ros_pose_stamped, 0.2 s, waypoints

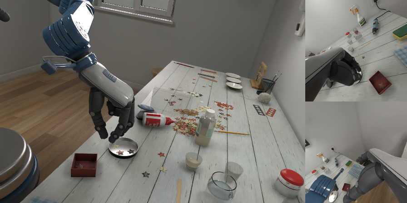R 651 -320 357, 65 37 -66, 44 -89 -7, 136, tips 21 -15 175, 30 148 177, 6 149 178, -18 150 173, -40 147 146. L 875 -183 90, 0 0 -100, -96 -27 0, 4, tips 21 -54 177, 33 -79 178, 9 -79 178, -14 -57 94, -30 -56 85. Camera 1093 -657 453, -21 88 -43, 94 30 16
right_pose: {position: {x: 0.6512, y: -0.3198, z: 0.3572}, orientation: {x: -0.891, y: -0.195, z: -0.392, w: 0.123}}
right_gripper: {position: 0.1363}
right_thumb: {thumb_x: 0.0212, thumb_y: -0.0155, thumb_z: 0.1753}
right_index: {index_x: 0.0299, index_y: 0.1484, index_z: 0.1770}
right_middle: {middle_x: 0.0056, middle_y: 0.1491, middle_z: 0.1780}
right_ring: {ring_x: -0.0178, ring_y: 0.1497, ring_z: 0.1727}
right_little: {little_x: -0.0399, little_y: 0.1470, little_z: 0.1459}
left_pose: {position: {x: 0.8747, y: -0.1827, z: 0.0902}, orientation: {x: -0.798, y: 0.602, z: 0.002, w: 0.000}}
left_gripper: {position: 0.0036}
left_thumb: {thumb_x: 0.0214, thumb_y: -0.0541, thumb_z: 0.1765}
left_index: {index_x: 0.0332, index_y: -0.0787, index_z: 0.1783}
left_middle: {middle_x: 0.0091, middle_y: -0.0793, middle_z: 0.1782}
left_ring: {ring_x: -0.0139, ring_y: -0.0575, ring_z: 0.0935}
left_little: {little_x: -0.0305, little_y: -0.0556, little_z: 0.0846}

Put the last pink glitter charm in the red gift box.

right_pose: {position: {x: 0.6509, y: -0.3190, z: 0.3579}, orientation: {x: -0.891, y: -0.196, z: -0.392, w: 0.122}}
left_pose: {position: {x: 0.8930, y: -0.1541, z: 0.0878}, orientation: {x: -0.881, y: 0.473, z: 0.003, w: 0.005}}
left_gripper: {position: 0.0039}
left_thumb: {thumb_x: 0.0215, thumb_y: -0.0538, thumb_z: 0.1766}
left_index: {index_x: 0.0332, index_y: -0.0789, index_z: 0.1784}
left_middle: {middle_x: 0.0091, middle_y: -0.0794, middle_z: 0.1785}
left_ring: {ring_x: -0.0139, ring_y: -0.0575, ring_z: 0.0933}
left_little: {little_x: -0.0297, little_y: -0.0556, little_z: 0.0838}
